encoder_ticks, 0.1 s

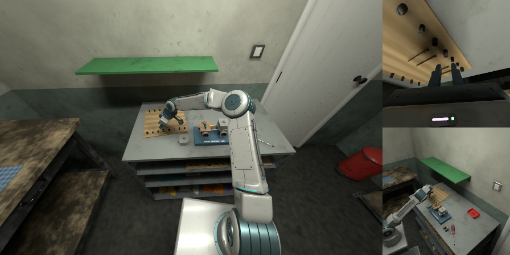R joints -3 57 53 84 -36 35 -22, 573 435 67, 10 49 -87, -98 20 0, 22. Torso joints 509. Camera 3 162 671, 69 9 -72, 13 -99 0
2019,2695,2646,3007,1635,2443,1799,22,509

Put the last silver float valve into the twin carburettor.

2017,2700,2640,3012,1632,2430,1802,22,509
